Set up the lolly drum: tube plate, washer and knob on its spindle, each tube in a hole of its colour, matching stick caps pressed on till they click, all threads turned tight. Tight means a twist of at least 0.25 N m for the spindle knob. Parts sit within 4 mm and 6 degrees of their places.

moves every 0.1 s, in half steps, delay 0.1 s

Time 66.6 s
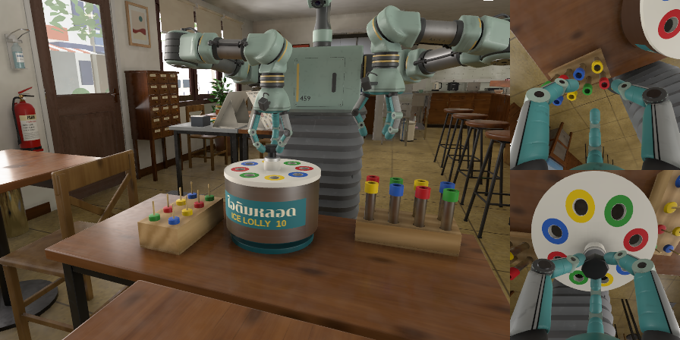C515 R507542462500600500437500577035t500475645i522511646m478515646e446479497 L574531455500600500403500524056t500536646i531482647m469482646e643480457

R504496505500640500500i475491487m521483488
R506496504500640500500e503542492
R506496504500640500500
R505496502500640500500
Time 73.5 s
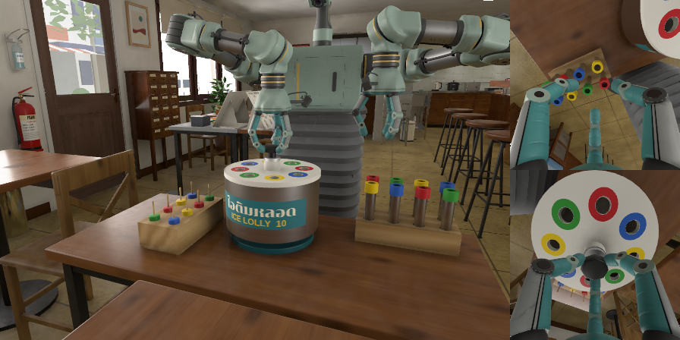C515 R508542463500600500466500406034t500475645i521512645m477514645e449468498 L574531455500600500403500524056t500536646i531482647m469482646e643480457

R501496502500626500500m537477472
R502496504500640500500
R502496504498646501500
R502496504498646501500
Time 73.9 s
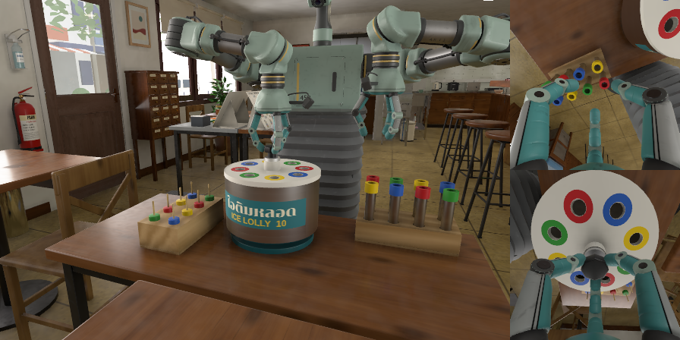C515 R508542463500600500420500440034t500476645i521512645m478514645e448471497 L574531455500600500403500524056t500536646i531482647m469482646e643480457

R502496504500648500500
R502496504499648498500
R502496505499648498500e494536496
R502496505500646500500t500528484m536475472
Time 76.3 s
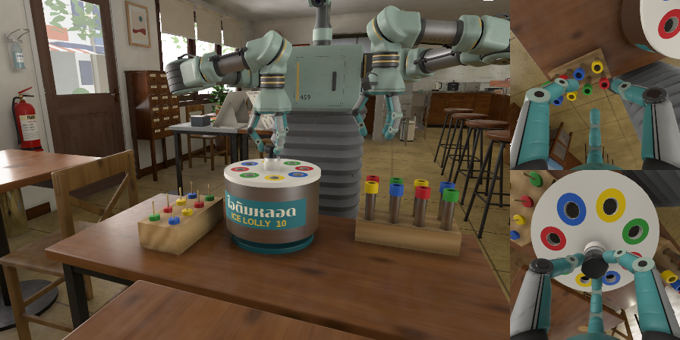C515 R508543463500600501598500482034t500474645i523508645m480515645e447497495 L574531455500600500403500524056t500536646i531482647m469482646e644480457

hold
hold
R501496502t500524489i471487483m528479481 L496526502500508500500
R501494502t500508497i488496496m509491496 L494556501500516500500
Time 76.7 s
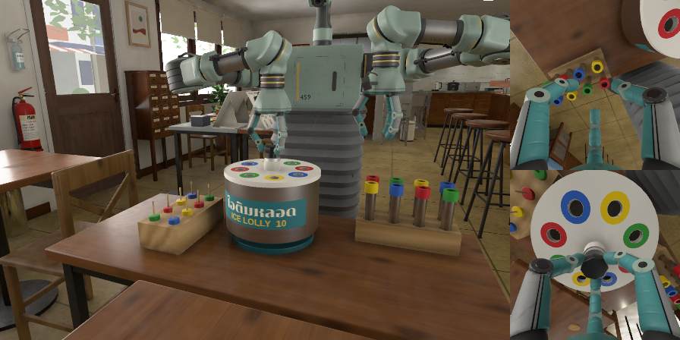C515 R508543463500600501600500490034t500474645i522510645m479513645e447496495 L574531455500600500403500524056t500536646i531482647m469482646e644480457

R501492502t500499500i501500500m499500500 L490594502500526500500
R501486502t500498500i501501500m498500500 L487616501500532500500
R501466502t500498500i502502500m497501500 L488610503500528500500
R497442503t500497500i502502500m497502500 L493588503500520500500
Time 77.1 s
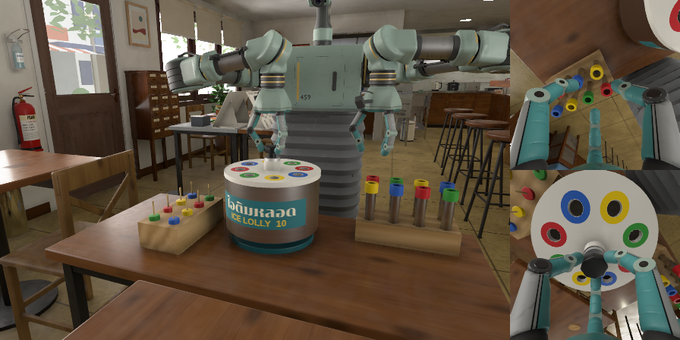C515 R508542463500600501599500490039t500472645i525510645m478515646e447496495 L572544455500600500407500536056t500536646i531482647m469482646e642487456

R482418508t500493500i506506500m493504500 L497552503
R460404514t500494501i506506501m493503501 L500524504498504501500
R419412526i505505501 L500506504498502501500
R382434536t500498501i503503501
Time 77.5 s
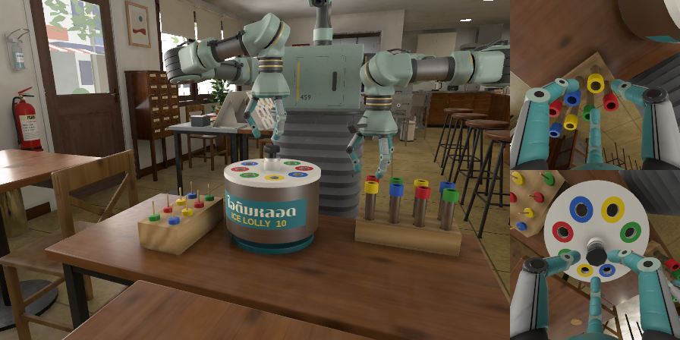C515 R505531463500600500599500490050t500466646i529515646m472517646e445488496 L572556455500600500410500544056t500536646i531482647m469482646e641493455

R351462544 L499498503
R337480548m499500500
R332492550
R334496550
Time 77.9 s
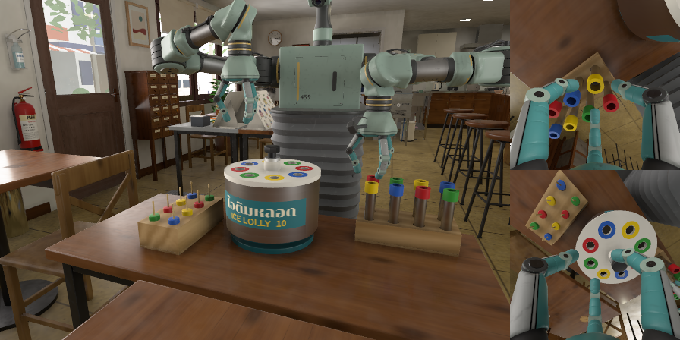C515 R484523469500600500599500490056t500464647i531518647m469518647e431481511 L572556455500600500410500544056t500536646i531482647m469482646e642493455

R334500550
R335500549
R334506551
R336510551
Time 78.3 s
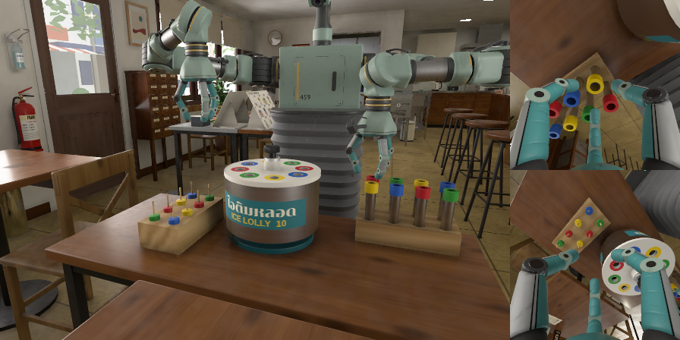C515 R456523477501600500599499490056t500464647i531518647m469518647e418481533 L571556455500600500410500544056t500536646i531482647m469482646e642494455

R345522546
R365530542498500501500
R400538530
R435538521
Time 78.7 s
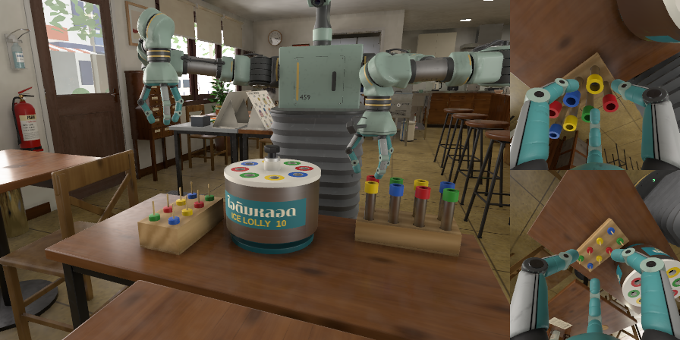C515 R430526484501600500599499490056t500464647i531518647m469518647e412483551 L571556455500600500410500544056t500536646i531482647m469482646e642494455

R468528512
hold
hold
hold
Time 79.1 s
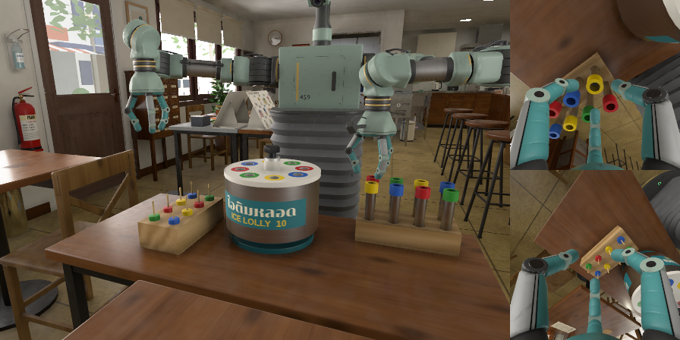C515 R422531487501600500599499490056t500464647i531518647m469518647e411485556 L571556455500600500410500544056t500536646i531482647m469482646e642494455

hold
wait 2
R504496500 L504498500
hold
hold
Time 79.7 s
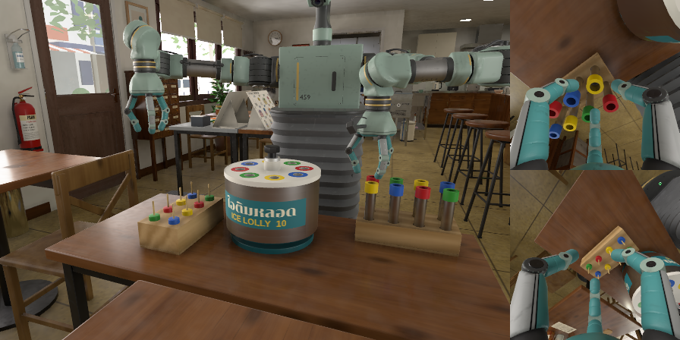C515 R422532487500600500599500490056t500464647i531518647m469518647e411486556 L571556455500600500410500544056t500536646i531482647m469482646e642494455

hold
hold
R503498501 L503520503t500496500i496502500m503502500
L505542502t500495500m504502500
L505556502i496502500
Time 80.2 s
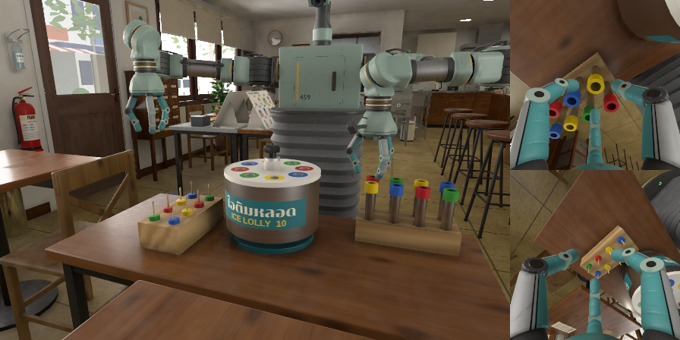C515 R422532487500600500599500490056t500464647i531518647m469518647e411485556 L572557455500600500410500544055t500535646i531482647m469482646e642494455

L504554500t500499500i499500500m501501500
L503538501t500492498i489507496m510506497
Lt500498500i498501500m502501500
Lt500491497i489507496m511506496
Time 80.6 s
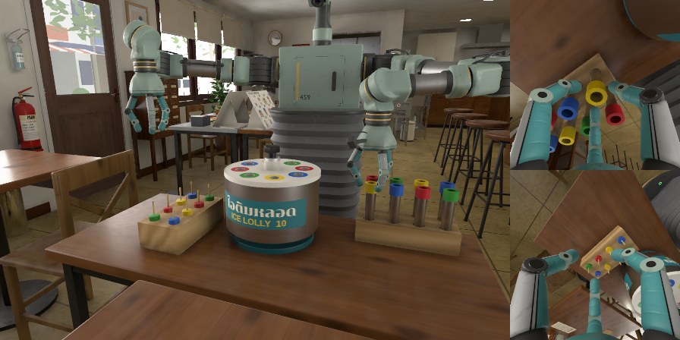C515 R422532486500600500599500490056t500464647i531518647m469518647e411486555 L572565455500600500410500544045t500530646i526485646m474485646e642499455

Lt500502501i504498502m497498502
hold
hold
Lt500494501i497501501m503502501
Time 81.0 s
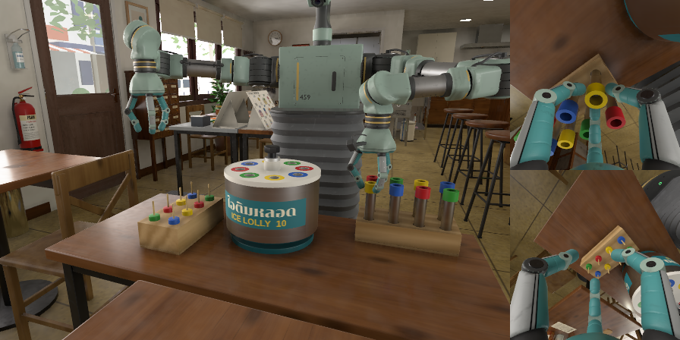C515 R422532486500600500599500490056t500464647i531518647m469518647e411486555 L572566455500600500410500544038t500527646i523487646m477486646e642500456

Lt500490500i493504500m509505500
Lt500498500i496502499m504502499
Lt500493497i489506496m511506496
Lt500488495i483510492m516510492
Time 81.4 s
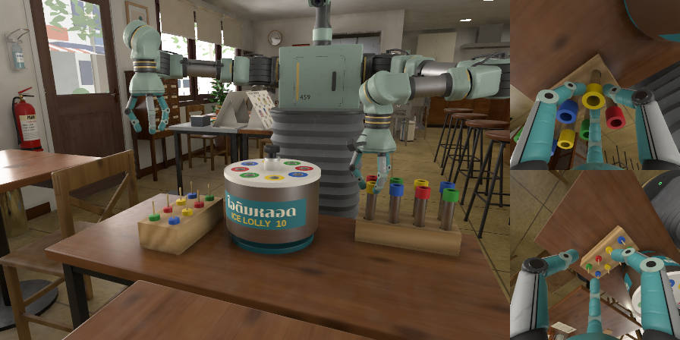C515 R422532486500600500599500490056t500464647i531518647m469518647e411486555 L572566455500600500410500544029t500522647i521488647m480488647e642500456

Lt500485494i480512490m520511490
L503484503t500486494i481511490
L503462503
L501426502
